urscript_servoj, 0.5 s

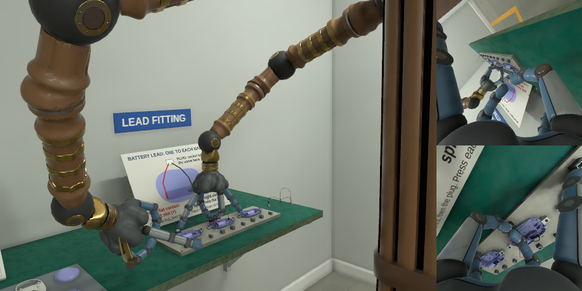R joints 5 74 -127 76 80 -49 -96, 604 71 875, 1 2 -100, -100 6 -1, 0, tips 0 -9 162, 137 0 165, 0 10 162, -130 0 170. L joints 85 77 -144 89 -15 42 47, 453 395 947, 24 -80 -55, -16 52 -84, 12, tips 0 16 163, 146 -1 158, 0 -16 163, -146 0 158. Torso joints 598. Base. Camera -320 846 1302, 74 -66 -13, -67 -74 -4
servoj([0.0794, 1.2881, -2.2240, 1.3215, 1.3974, -0.8554, -1.6817]) # right
rq_move(255) # right
set_thumb([0.000, -0.009, 0.162]) # right
set_index([0.137, 0.000, 0.165]) # right
set_middle([0.000, 0.010, 0.162]) # right
set_ring([-0.130, 0.000, 0.170]) # right
servoj([1.4893, 1.3369, -2.5054, 1.5484, -0.2677, 0.7315, 0.8260]) # left
rq_move(239) # left
set_thumb([0.000, 0.016, 0.163]) # left
set_index([0.146, -0.001, 0.158]) # left
set_middle([0.000, -0.016, 0.163]) # left
set_ring([-0.146, 0.000, 0.158]) # left
set_torso([0.598])
set_base([0.000, 0.000, 0.0000])

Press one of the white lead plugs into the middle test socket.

servoj([0.0888, 1.2791, -2.2275, 1.3201, 1.3920, -0.8413, -1.6898]) # right
set_thumb([0.000, -0.007, 0.161]) # right
set_index([0.137, 0.000, 0.166]) # right
set_middle([0.000, 0.006, 0.160]) # right
servoj([1.4889, 1.3383, -2.5053, 1.5505, -0.2676, 0.7300, 0.8271]) # left
set_base([0.000, 0.000, -0.0003])
